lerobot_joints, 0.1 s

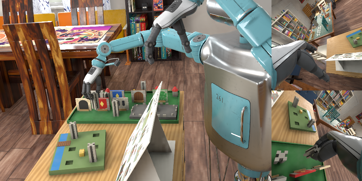R joints 78 92 -76 84 113 -52 -37, 458 -559 113, 1 0 -100, 94 35 1, 21, tips 15 30 124, 21 64 125, 4 66 125. L joints 132 24 -64 94 88 -115 69, 433 98 475, 0 0 -100, -100 0 0, 96, tips 15 12 123, 21 -106 124, 4 -106 125. Torso joints 280. Base. Camera 859 812 734, -38 -84 -40, -89 44 -8
{"right_j1.pos": 77.6, "right_j2.pos": 91.6, "right_j3.pos": -75.5, "right_j4.pos": 83.7, "right_j5.pos": 112.7, "right_j6.pos": -51.6, "right_j7.pos": -37.2, "right_grip.pos": 21, "right_thumb_x.pos": 15.2, "right_thumb_y.pos": 29.5, "right_thumb_z.pos": 123.9, "right_index_x.pos": 21.2, "right_index_y.pos": 64.5, "right_index_z.pos": 125.0, "right_middle_x.pos": 4.0, "right_middle_y.pos": 65.7, "right_middle_z.pos": 125.0, "left_j1.pos": 131.8, "left_j2.pos": 23.8, "left_j3.pos": -63.6, "left_j4.pos": 94.0, "left_j5.pos": 88.2, "left_j6.pos": -115.1, "left_j7.pos": 68.9, "left_grip.pos": 100, "left_thumb_x.pos": 15.2, "left_thumb_y.pos": 12.0, "left_thumb_z.pos": 123.1, "left_index_x.pos": 21.2, "left_index_y.pos": -105.7, "left_index_z.pos": 124.2, "left_middle_x.pos": 4.1, "left_middle_y.pos": -106.2, "left_middle_z.pos": 125.3, "t1.pos": 279.5, "forward.pos": 0.0, "left.pos": 0.0, "turn_left.pos": 0.0}

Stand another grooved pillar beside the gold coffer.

{"right_j1.pos": 80.2, "right_j2.pos": 89.3, "right_j3.pos": -70.7, "right_j4.pos": 92.1, "right_j5.pos": 97.8, "right_j6.pos": -53.6, "right_j7.pos": -14.9, "right_grip.pos": 6, "right_thumb_x.pos": 16.0, "right_thumb_y.pos": 39.5, "right_thumb_z.pos": 121.4, "right_index_x.pos": 20.9, "right_index_y.pos": 57.8, "right_index_z.pos": 123.0, "right_middle_x.pos": 4.1, "right_middle_y.pos": 62.0, "right_middle_z.pos": 123.9, "left_j1.pos": 131.8, "left_j2.pos": 23.8, "left_j3.pos": -63.6, "left_j4.pos": 94.0, "left_j5.pos": 88.1, "left_j6.pos": -115.1, "left_j7.pos": 68.9, "left_grip.pos": 100, "left_thumb_x.pos": 15.2, "left_thumb_y.pos": 12.0, "left_thumb_z.pos": 123.1, "left_index_x.pos": 21.2, "left_index_y.pos": -105.7, "left_index_z.pos": 124.2, "left_middle_x.pos": 4.1, "left_middle_y.pos": -106.2, "left_middle_z.pos": 125.3, "t1.pos": 279.5, "forward.pos": -0.1, "left.pos": -0.1, "turn_left.pos": 0.0}
